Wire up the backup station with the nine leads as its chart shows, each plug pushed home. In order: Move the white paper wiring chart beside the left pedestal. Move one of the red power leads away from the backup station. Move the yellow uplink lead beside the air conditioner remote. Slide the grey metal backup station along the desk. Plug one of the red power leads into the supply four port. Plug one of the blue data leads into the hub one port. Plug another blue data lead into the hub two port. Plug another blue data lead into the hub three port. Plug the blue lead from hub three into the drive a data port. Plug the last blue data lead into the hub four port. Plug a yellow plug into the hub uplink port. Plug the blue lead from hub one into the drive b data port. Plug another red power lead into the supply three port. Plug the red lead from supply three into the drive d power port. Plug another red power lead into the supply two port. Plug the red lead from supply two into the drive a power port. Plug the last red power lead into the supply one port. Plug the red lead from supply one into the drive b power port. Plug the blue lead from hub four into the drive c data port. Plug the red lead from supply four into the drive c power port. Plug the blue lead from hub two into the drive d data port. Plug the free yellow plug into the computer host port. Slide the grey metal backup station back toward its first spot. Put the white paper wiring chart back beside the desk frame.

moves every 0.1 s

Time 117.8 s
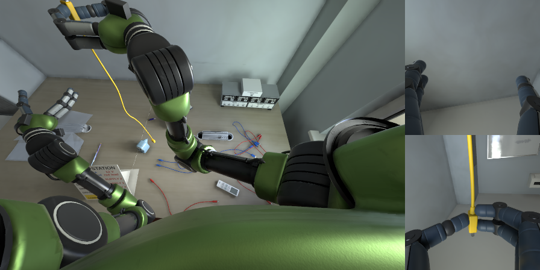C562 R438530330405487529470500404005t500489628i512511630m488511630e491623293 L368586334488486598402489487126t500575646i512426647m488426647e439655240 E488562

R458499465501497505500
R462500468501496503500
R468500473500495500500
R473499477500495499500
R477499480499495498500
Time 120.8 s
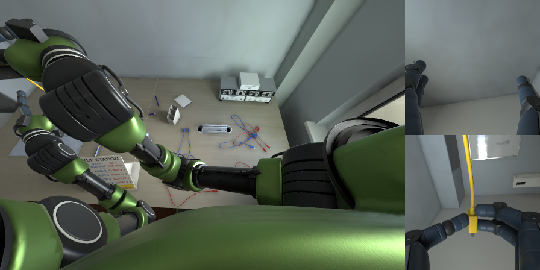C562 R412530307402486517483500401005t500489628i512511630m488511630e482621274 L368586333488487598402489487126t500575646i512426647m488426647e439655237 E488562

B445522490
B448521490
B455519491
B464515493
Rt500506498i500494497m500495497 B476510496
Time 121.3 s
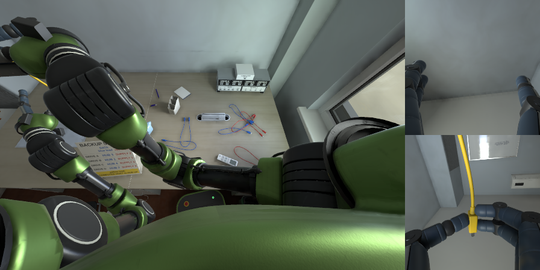C561 R412530309402487517482500402005t500489628i512511630m488511630e483621280 L368586335488486598402489487126t500575646i512426647m488426647e439655243 E488562

B489504498
hold
hold
hold
hold
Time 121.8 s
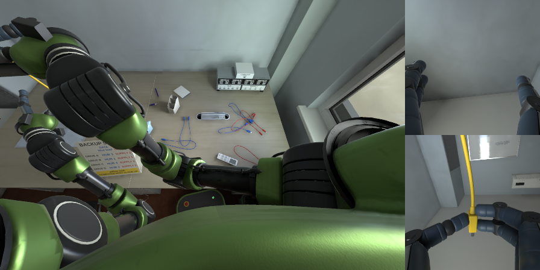C562 R412530309402487517483500402006t500489629i512511630m488511630e482621276 L368586335488487598402489487126t500575646i512426647m488426647e438655239 E488562

hold
hold
hold
hold
hold
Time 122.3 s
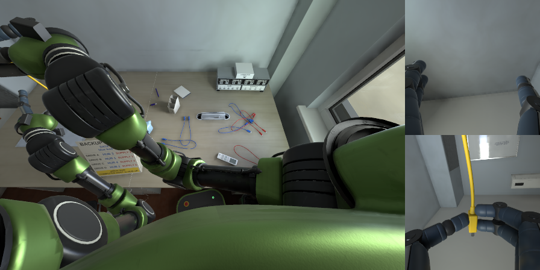C562 R412530309402487517483500402006t500489629i512511630m488511630e483621277 L368586335488486598402489487126t500575646i512426647m488426647e439655241 E488562

hold
hold
hold
hold
hold
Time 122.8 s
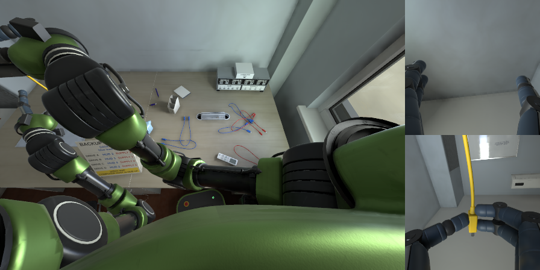C562 R412530309402487517483500402006t500489629i512511630m488511630e483621277 L368586334488486598402489487126t500575646i512426647m488426647e439655240 E488562

hold
hold
hold
R502499499
hold
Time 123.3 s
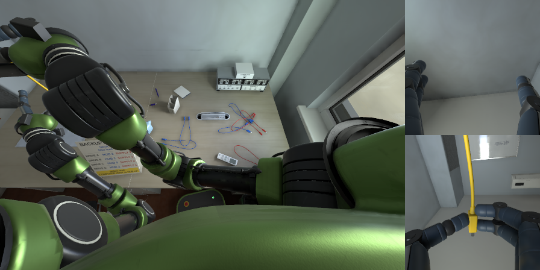C562 R412530309402487517483500402006t500489629i512511630m488511630e482621277 L368586335488487598402489487126t500575646i512426647m488426647e439655240 E488562

hold
hold
hold
hold
hold
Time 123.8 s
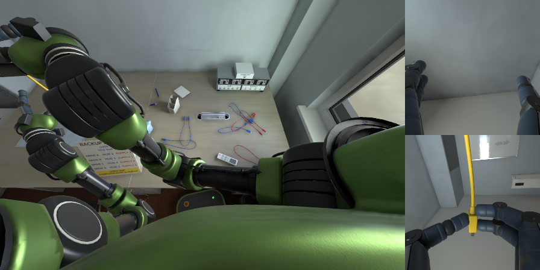C562 R412530309402487517483500402006t500489629i512511630m488511630e482621277 L368586335488487598402489487126t500575646i512426647m488426647e439655240 E488562

hold
hold
hold
hold
hold
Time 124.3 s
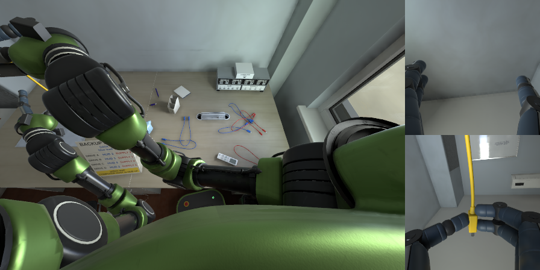C562 R412530309402487517483500402006t500489629i512511630m488511630e482621277 L368586335488486598402489487126t500575646i512426647m488426647e439655240 E488562

hold
hold
Rt500506496
hold
hold
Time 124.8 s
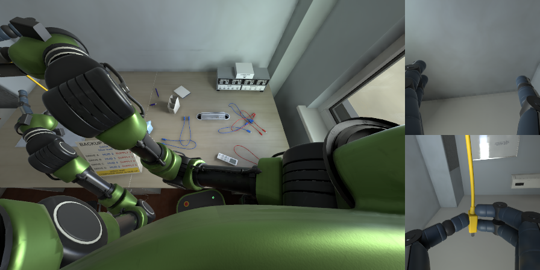C562 R412530309402487517483500402005t500489629i512511630m488511630e482621277 L368586335488486598402489487126t500575646i512426647m488426647e439655240 E488562

hold
hold
hold
hold
hold
